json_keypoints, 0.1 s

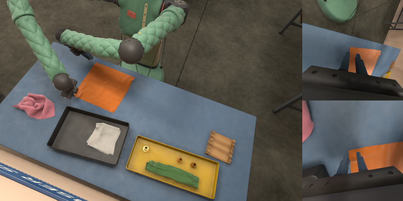R 760 -171 46, -21 -14 -97, -97 -10 22, 24. L 491 -203 55, -14 58 -80, -1 81 58, 18. Base. Camera 1150 373 1089, -45 -8 -89, -35 93 9
{"right": {"points": [785.4, -155.0, 162.0, 781.6, -169.1, 40.9, 739.0, -173.4, 50.7]}, "left": {"points": [508.3, -272.5, 152.0, 490.8, -187.9, 66.5, 491.0, -218.8, 44.4]}, "base": [0.0, 0.0, 0.000]}

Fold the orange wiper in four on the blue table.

{"right": {"points": [787.0, -157.0, 178.8, 784.9, -169.4, 57.4, 742.4, -175.9, 66.8]}, "left": {"points": [507.1, -277.5, 168.2, 491.1, -195.8, 79.8, 491.3, -227.3, 58.7]}}
